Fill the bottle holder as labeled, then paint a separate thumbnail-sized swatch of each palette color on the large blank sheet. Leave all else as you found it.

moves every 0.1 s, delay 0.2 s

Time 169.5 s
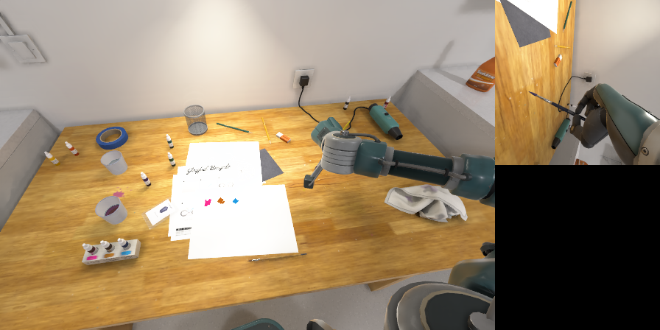C550 R573613369569562538452499588000t518536607i519553608m507544567r490542560l478541554e615559281 E483550

R557502506500509500500
R557502506500510501500
R557502507500510501500
R556502507500509500500
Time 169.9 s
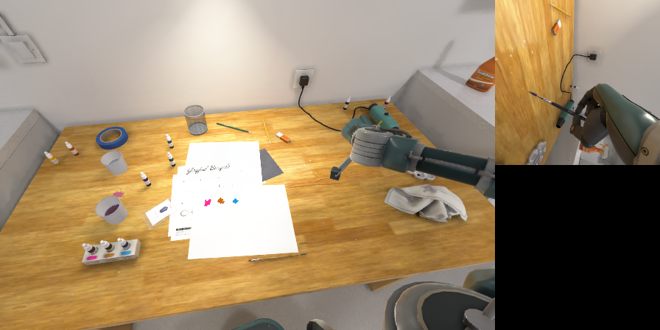C550 R594614371573562530463499593000t518536607i519553608m507544567r490542560l478541554e618555274 E483550

R557502507500509500500
R557502507500509500500
R557502507500509500500
R557502506500509500500
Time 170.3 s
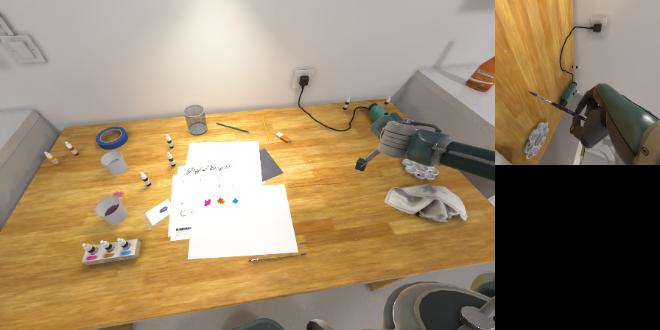C550 R620616375576563518477499597000t518536607i519553608m507544567r490542560l478541554e619553271 E483550

R557502506500509500500t500503498i501496498
R556503507500509500500t500504498
R555504507500508500500m500500499r500500499l501500499
R554505506500508500500i501495497m500500498
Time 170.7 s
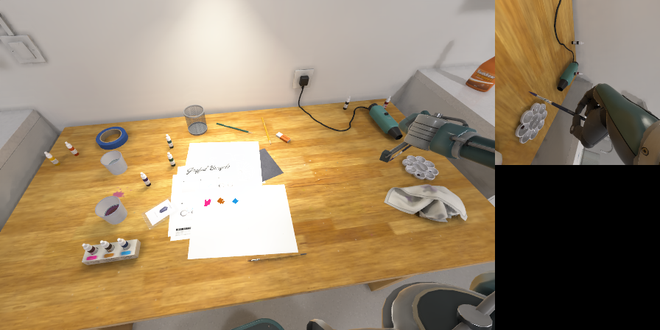C550 R644618378577563508490500600000t518536607i519553608m507544567r490542560l478541554e618555273 E483550

R549505505501508500500r500500498l500500498
R542506505501507500500m500500498e492510520
R532505504500505500500e490509519
R524502504500504500500
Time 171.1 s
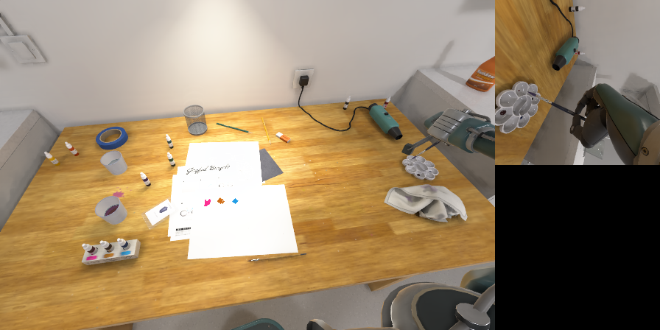C550 R664621380577564499501500600000t518536607i519553608m507544565r490542558l478541553e615559279 E483550

R517503501500503500500
R513501500501502499500i500496497
R507500499t500503499i500497498m500500501r499500501l501500501
Rm500500502
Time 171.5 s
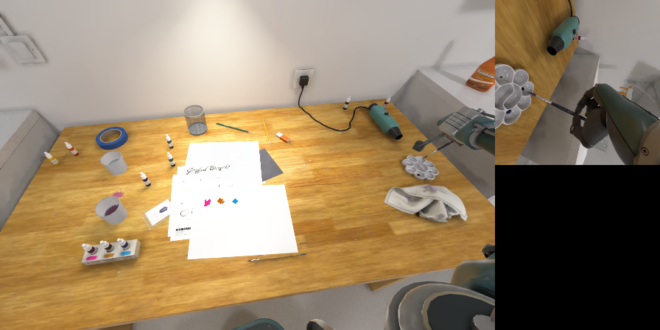C550 R673622382577564495506500600000t518536607i519553608m507544565r490542558l478541552e613561284 E483550

Rr500500502l501500502
Rm500500502
hold
hold
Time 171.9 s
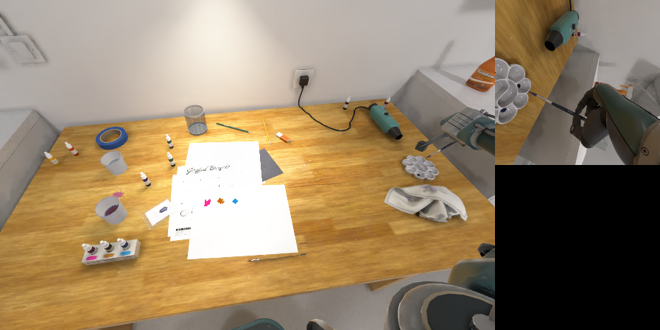C550 R674622382577564496506500600000t518536607i519553608m507544567r490542559l479541554e613562285 E483550

hold
R498499498
hold
R498499498
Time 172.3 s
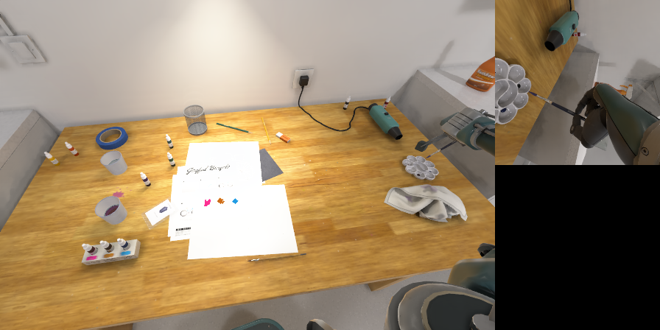C550 R674622382577564496506500600000t518536607i519553608m507544567r490542560l479541554e613562285 E483550

hold
hold
hold
R496504500
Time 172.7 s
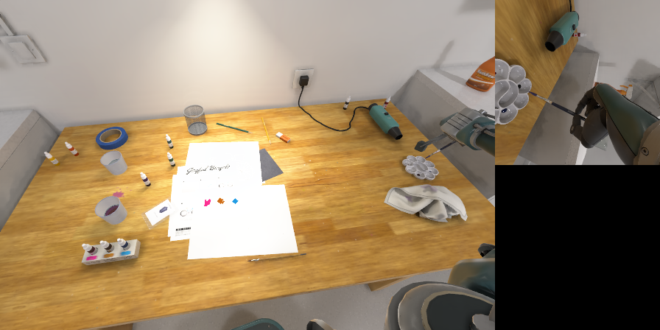C550 R673622382577564496506500600000t518536607i519553608m507544567r490542560l479541554e613562285 E483550

R494510502
R494512502
R496509500
R499504498
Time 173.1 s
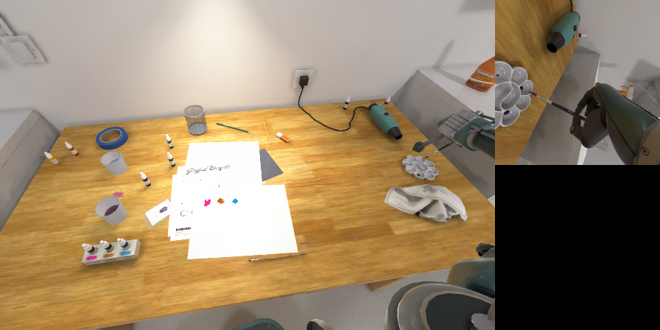C550 R672626383577564495506500600000t518536607i519553608m507544567r490542560l479541554e612563286 E483550

R501502498
hold
hold
hold
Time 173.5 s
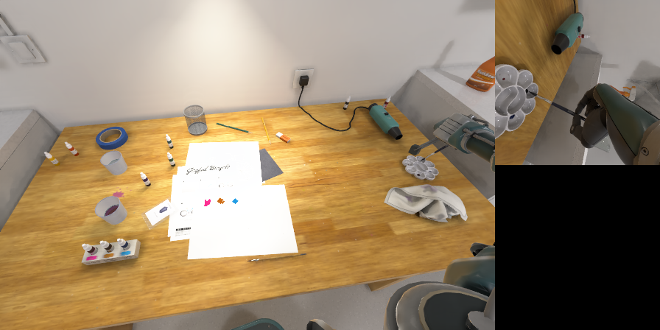C550 R673627383577564496506500600000t518536607i519553608m507544567r490542560l479541554e611564287 E483550

R498499498
R498499498
R498499498
R498498498
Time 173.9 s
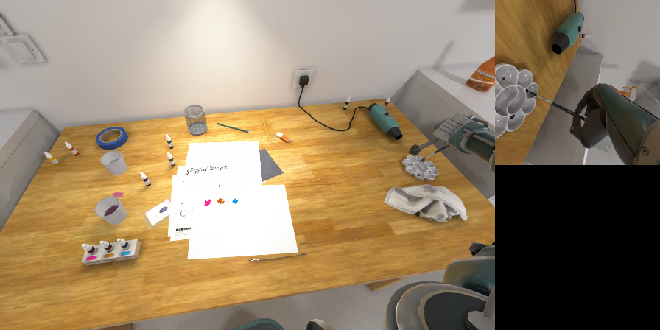C550 R672628383577564496506500600000t518536607i519553608m507544567r490542560l479541554e611564287 E483550

R500492498
R501486497500500501500
R495484496500499501500
R484485495500497501500
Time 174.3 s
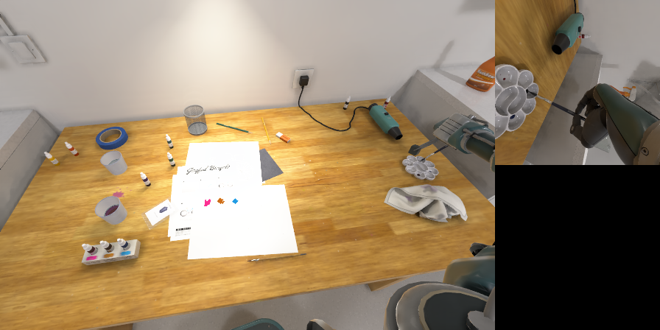C550 R673625383577564495506500600000t518536607i519553608m507544567r490542560l479541554e612563286 E483550

R471487494500495502500
R461489492500494503500
R452492491500492503500
R446494490499491504500
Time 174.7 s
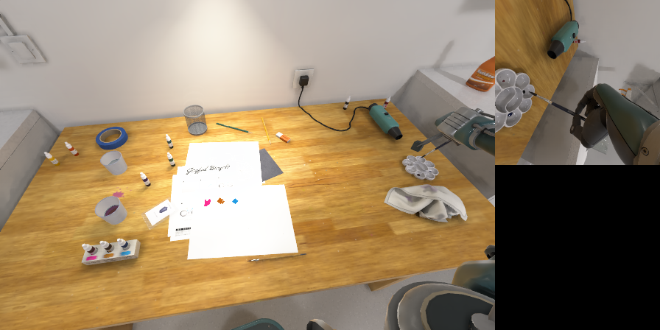C550 R663620381575566500500500600000t518536607i519553608m507544567r490542560l479541554e616558279 E483550

R442496490498491504500t500504498i501496498
R441498490498491504500
R441501490499491504500m500500499r500500499l500500499
R441501490499491504500i501495497m500500498r500500498
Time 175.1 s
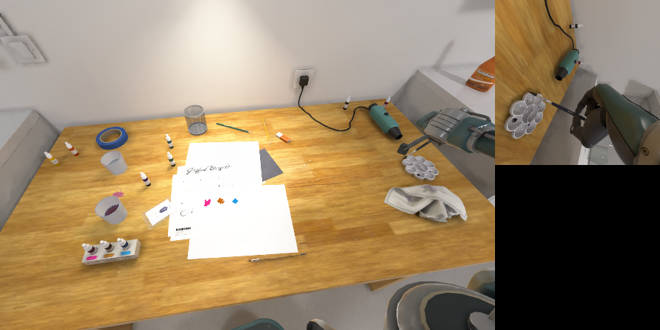C550 R640619378572569508487501599000t518536607i519553608m507544567r490542560l479541554e619554272 E483550

R442502490498491504500l500500498
R442501491498491504500m500501498
R442502491498491504500
R441501490499491504500t500503498i500497498
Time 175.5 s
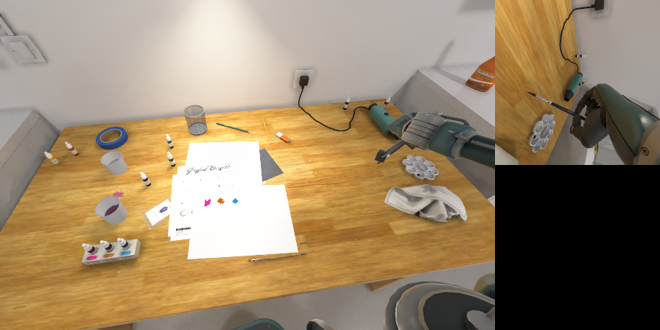C550 R617619374566573516475502597000t518536607i519553608m507544565r490542558l478541553e619553270 E483550

R441501490499491504500m500499502r500500501l500500501
R442501490498490504500r500500502
R443502490498490504500m500499503l501500502
R442502490498491504500t500503499
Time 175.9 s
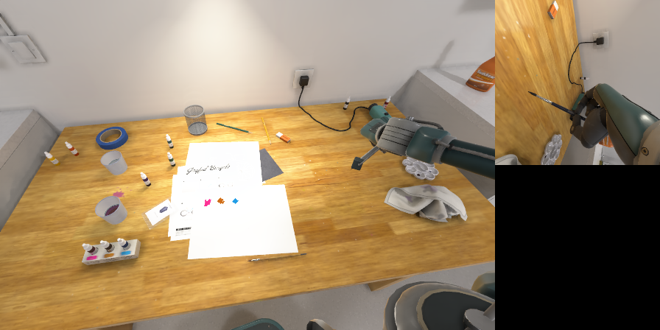C550 R593620371560577523462502592000t517536606i519553608m507544566r490542559l478541553e619554273 E483550

R442501491499491504500
R442501491499491504500
R442501490498491504500e492509520
R442501490498491503500e489509523
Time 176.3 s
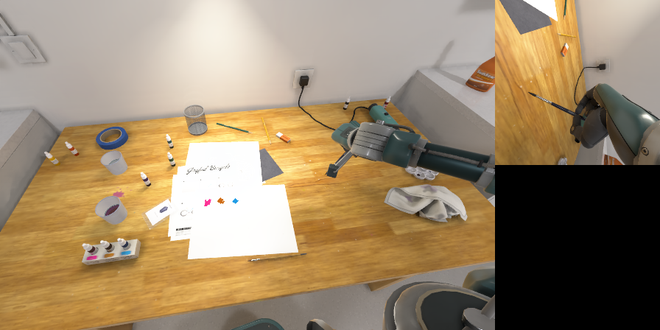C550 R573621368553580528451501587000t517536607i519553608m507543568r490542560l479541554e616558279 E483550

R442501491499491503500
R442504490498491504500
R443506491498490504500
R445507491498491503500
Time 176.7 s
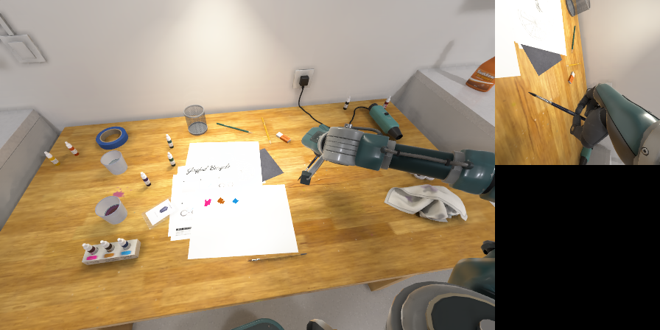C550 R546622364544583533439501580000t517536607i519553608m507543568r490542560l479541554e611563289 E483550

R451509492499492503500
R457509493499493503500
R467508494499495502500
R474507495499496501500
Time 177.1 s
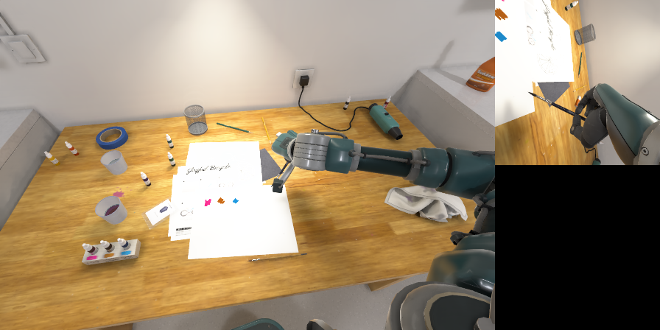C550 R526626361537586536430500572000t517536607i519553608m507543568r490542560l479541554e603569299 E483550

R481505496499497501500
R486504497499497501500
R492502497e496498504
Re500497501
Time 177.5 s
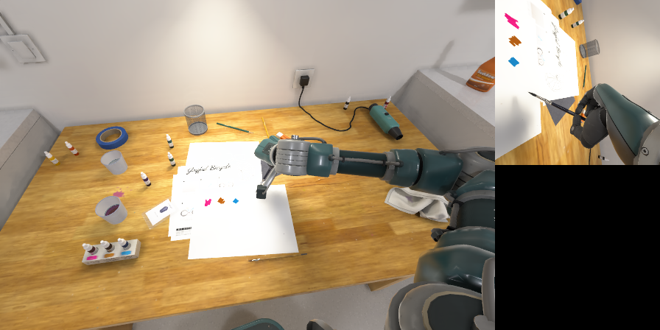C550 R518628360534587536427500568000t517536607i519553608m507543568r490542560l479541554e598573303 E483550

R499499499501500500500
hold
R499499499
R495502493
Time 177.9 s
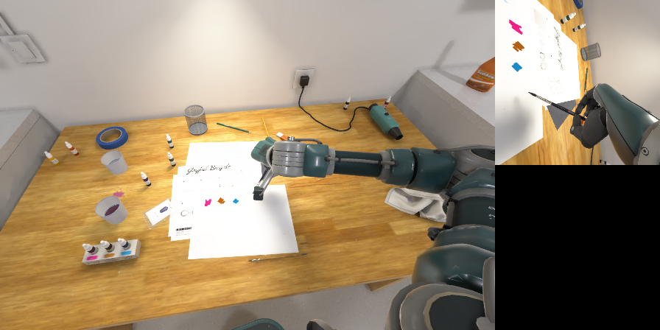C550 R517629360534587537427499568000t517536607i519553608m507543568r490542560l479541554e598572303 E483550

R489507483
R488512482
R495514491
R504511503
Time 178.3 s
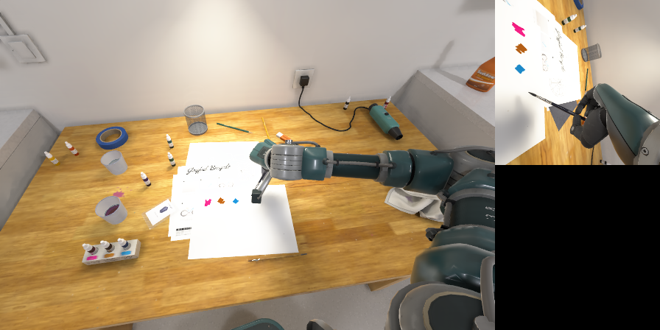C550 R514631355533587537427499568000t517536607i519553608m507543568r490542560l479541554e596575304 E483550

R509505509
R510497510
R507490506
R498489498
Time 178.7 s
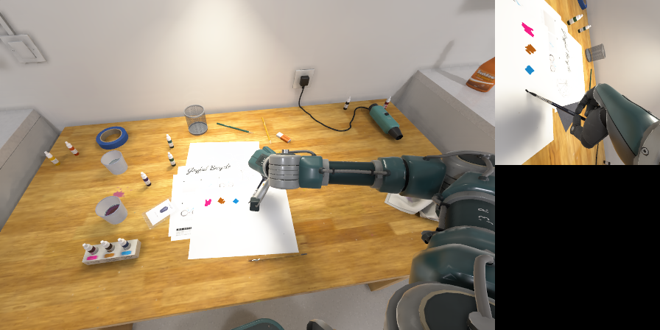C550 R516634357534587537427500568000t517536607i519553608m507543568r490542560l479541554e597575303 E483550

R486493489
R484501487
R493509494
R504510503
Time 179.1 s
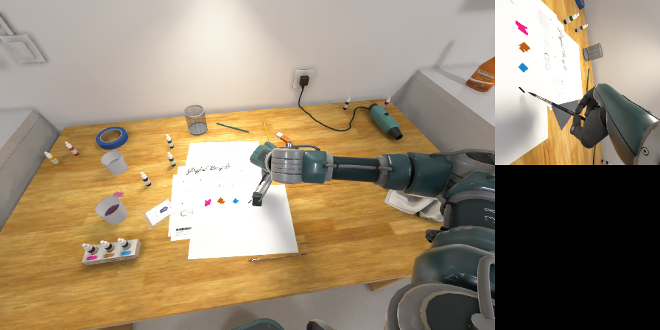C550 R513631355533587537427499568000t517536607i519553608m507543568r490542560l479541554e596575304 E483550

R509506508
R509498509
R506491506
R499489499
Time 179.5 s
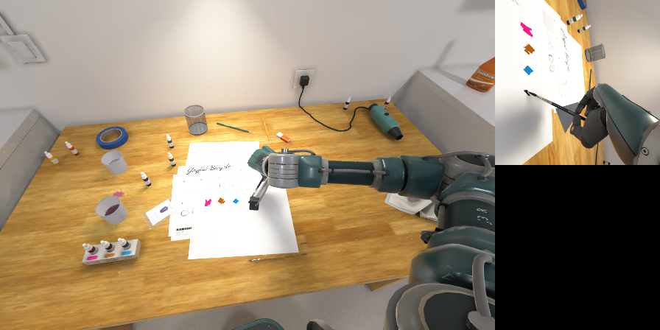C550 R516634358534587537427499568000t517536607i519553608m507543568r490542560l479541554e597575303 E483550

R487492489e494499506
R484500487
R492508494
R504510503
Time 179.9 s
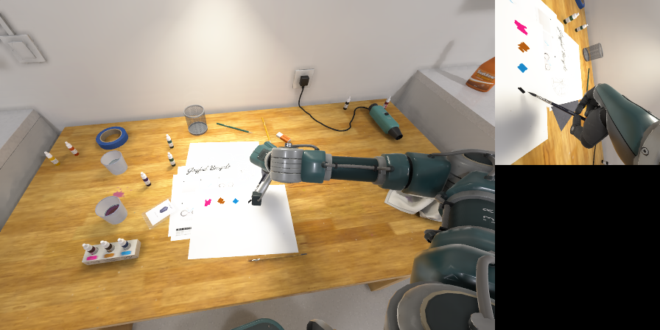C550 R513631356533587537427499568000t517536607i519553608m507543568r490542560l479541554e595575305 E483550

R510506508
R510498509
R506490506
R498489499
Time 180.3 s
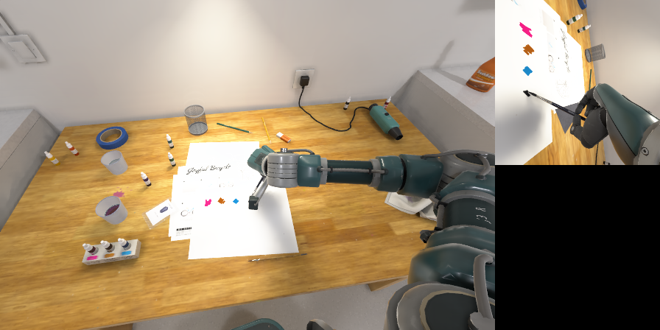C550 R516634358534587537427500568000t517536607i519553608m507543568r490542560l479541554e596575304 E483550

R487493489
R484501486
R492508493
R503510503
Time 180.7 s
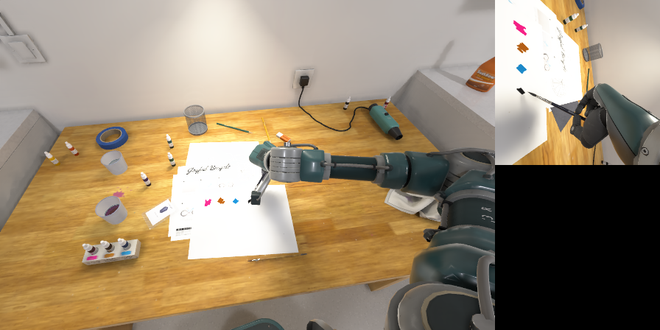C550 R513631357533587537427499568000t517536607i519553608m507543568r490542560l479541554e595575305 E483550

R510506509
R510498509
R506491506
R497489499
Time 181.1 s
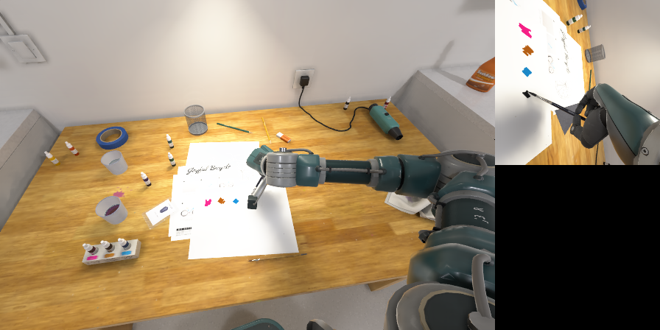C550 R515634359534587537427500568000t517536607i519553608m507543568r490542560l479541554e596576304 E483550

R487492489
R485501487e492502507
R492508494
R503510503
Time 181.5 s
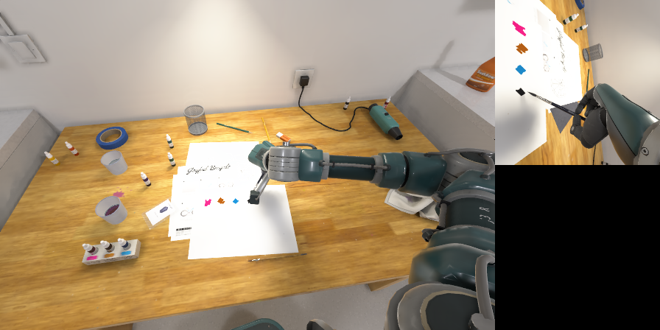C550 R513631357533587537427499568000t517536607i519553608m507543568r490542560l479541554e594575305 E483550

R509506508
R510498509
R507490507
R498489498
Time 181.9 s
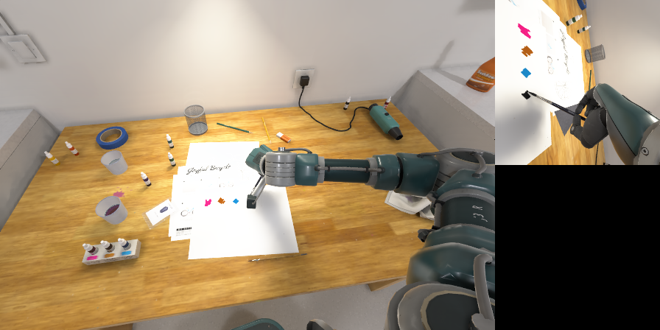C550 R514634359534587537427499568000t517536607i519553608m507543568r490542560l479541554e595575305 E483550

R487493488
R484501487
R492508494
R503509503
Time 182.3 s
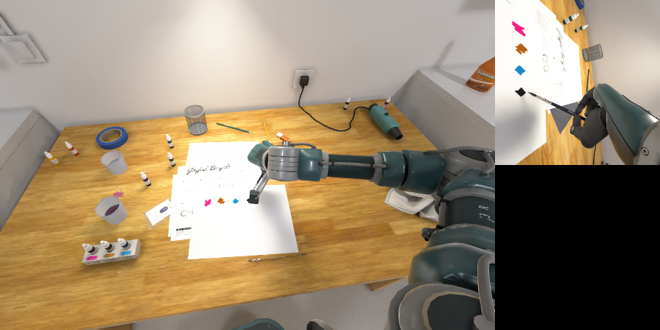C550 R512631357533587537427499568000t517536607i519553608m507543568r490542560l479541554e594575306 E483550

R509506508
R510498509
R507491507
R504486504
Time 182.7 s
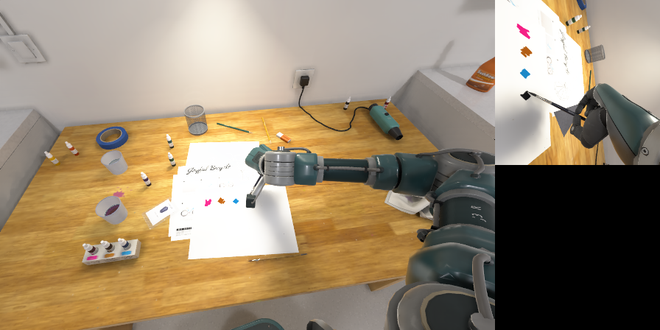C550 R514634359534587537427500568000t517536607i519553608m507543568r490542560l479541554e595575305 E483550

R502486502
R501489500
hold
R499498499
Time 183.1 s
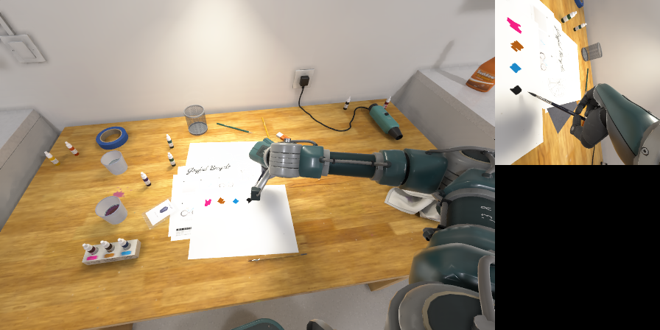C550 R516629361533587537427499568000t517536607i519553608m507543568r490542560l479541554e596573304 E483550

hold
hold
R498493499
R496487498
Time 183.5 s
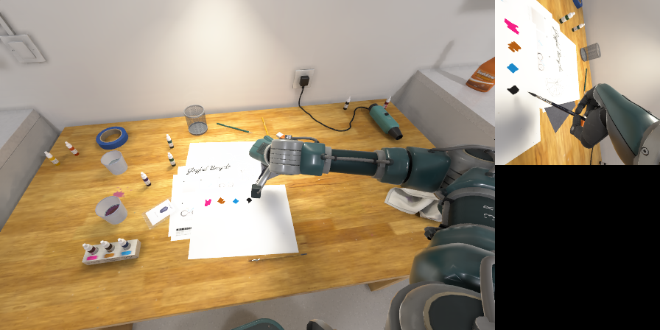C550 R516629361534587537427499568000t517536607i519553608m507543568r490542560l479541554e596573304 E483550

R492481498501499499500
R487479497501498499500
R480475496501497498500e490493512
R472471494501495498500e482492517
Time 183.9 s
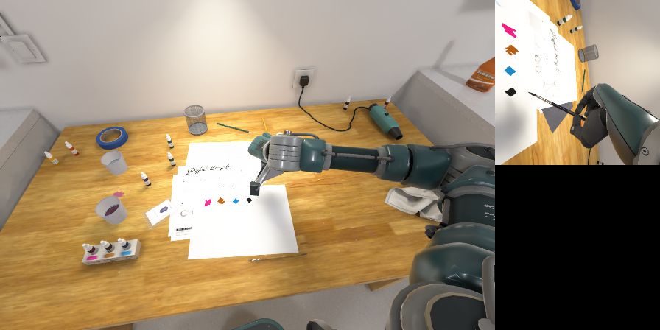C550 R514623361534586538426499568000t517536607i519553608m507543568r490542560l479541554e595572306 E483550

R461472493503494498500e474495522
R452478491504493498500
R446486490505492497500
R444491490505491497500
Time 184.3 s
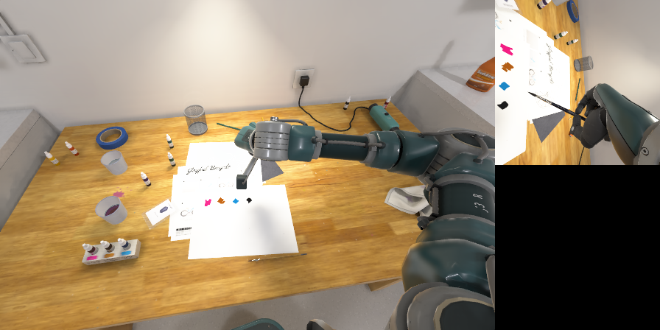C550 R499612359533584544421499561000t517536607i519553608m507543568r490542560l479541554e584570315 E483550

R443495490505490497500
R443496490505490498500e453503518
R443496489505491498500e452500516
R443497489506491498500
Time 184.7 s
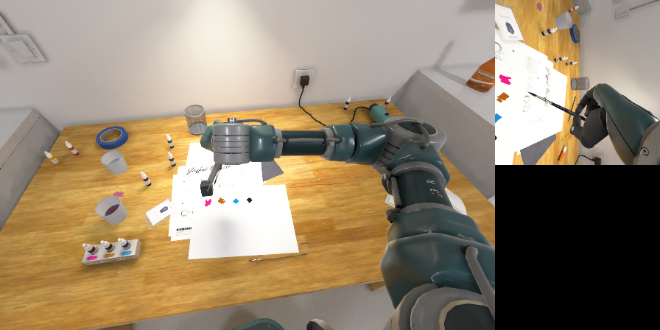C550 R476609355530579553413499550000t517536607i519553608m507543568r490542560l479541554e565572324 E483550

R443497489506490498500
R443497490505490498500
R443497490505491498500e450499503
R443497490505491498500t501503499e451496501
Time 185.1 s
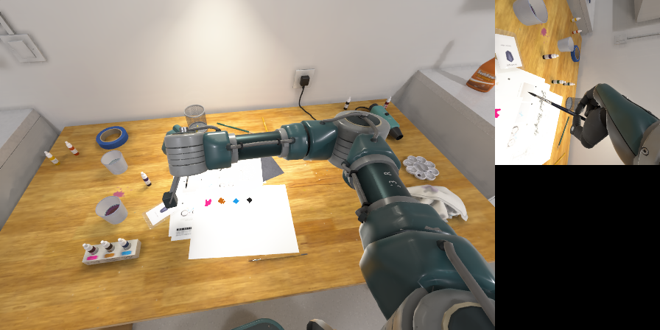C550 R456608352525575561408498540000t517536607i519553608m507543568r490542560l479541554e545573328 E483550

R443497489506490498500t501504498i501496497e453496498
R443497490506490498500m500501499r500500499l500500499e454498495
R444498490505490499500i501495497m500501498e456497493
R446498490505491499500r499500498l500500498
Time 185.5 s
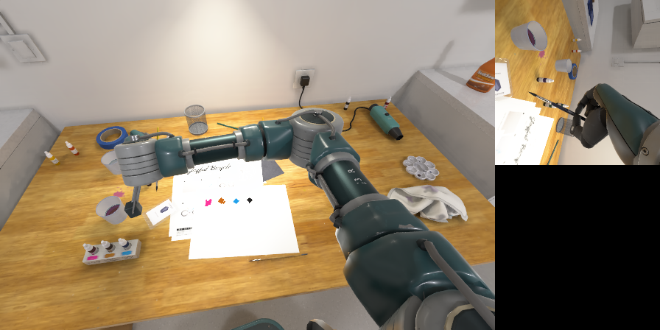C550 R430607348519568571403500526000t518536607i519553608m507544567r490542560l479541554e525572327 E483550

R452499491505492499500m500500498
R458500492504493499500r500501499
R467501494503494500500
R475501495503495500500
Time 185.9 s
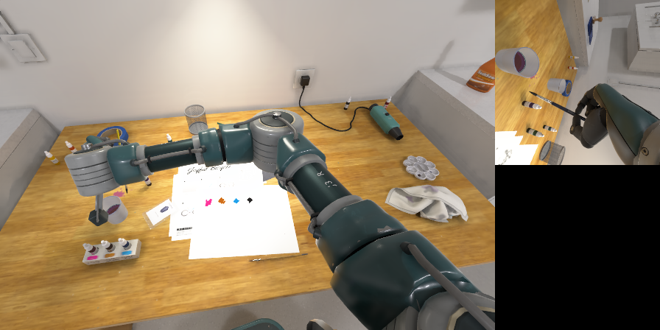C550 R410606345512563576401500515000t518536607i519553608m507544565r490542558l479541552e509570323 E483550

R482501496502496500500
R486501497501497500500t501503499i501497498
R493501498t500503499m500500502r500499501l500500501
Rl500500502
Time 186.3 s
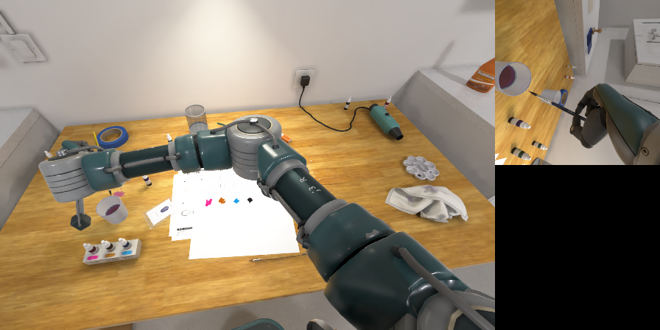C550 R402606344508561579401501510000t518536607i519553608m507544565r490543558l479541552e503571320 E483550

Rm500500502r500499502
R500499499
R500499499
hold
